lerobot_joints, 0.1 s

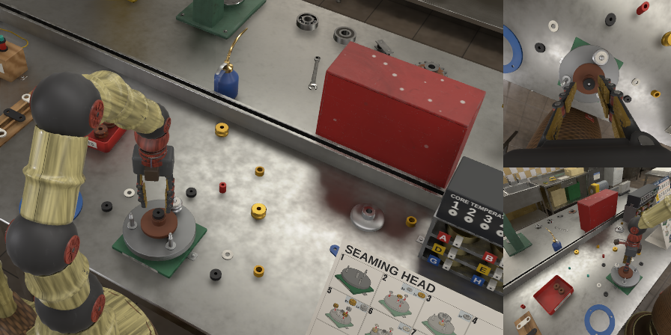R joints -25 -7 34 113 1 39 163, 400 181 153, 0 2 -100, 67 -74 -1, 47. Torso joints 268. Base. Camera -287 -689 1467, 52 44 -73, 68 -73 5
{"j1.pos": -25.5, "j2.pos": -7.3, "j3.pos": 34.1, "j4.pos": 113.5, "j5.pos": 1.2, "j6.pos": 39.1, "j7.pos": 162.7, "grip.pos": 36, "t1.pos": 268.3, "forward.pos": 0.0, "left.pos": 0.0, "turn_left.pos": 0.0}

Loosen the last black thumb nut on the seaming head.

{"j1.pos": -25.1, "j2.pos": -6.0, "j3.pos": 35.3, "j4.pos": 113.4, "j5.pos": 0.1, "j6.pos": 37.3, "j7.pos": 168.7, "grip.pos": 36, "t1.pos": 268.3, "forward.pos": 0.2, "left.pos": -0.1, "turn_left.pos": 0.0}
